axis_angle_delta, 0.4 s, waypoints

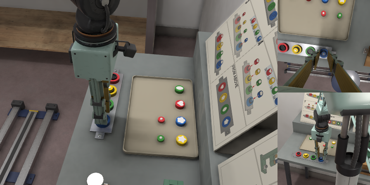R 623 470 51, 0 0 -100, 0 -100 0, 32. Camera 756 -47 635, -5 72 -70, 99 10 3

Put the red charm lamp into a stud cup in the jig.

position: 3.6 0.4 1.8; rotation: 0.32 -0.02 -0.95 0.1
